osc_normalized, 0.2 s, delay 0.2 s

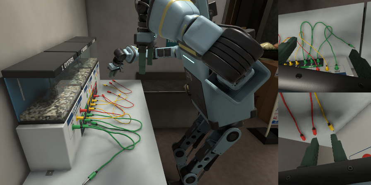R 587 -393 108, 33 -37 -87, 72 69 -2, 26. L 403 257 373, -1 0 -100, 34 94 0, 110. Base. Camera 478 856 545, -8 -90 -42, -100 7 3

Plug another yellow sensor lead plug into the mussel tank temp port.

[0.074, -0.046, -0.083, 0.003, 0.004, 0.129, 0.57, 0.000, 0.000, 0.000, 0.000, 0.000, 0.000, -0.99, 0.000, 0.000, 0.000]
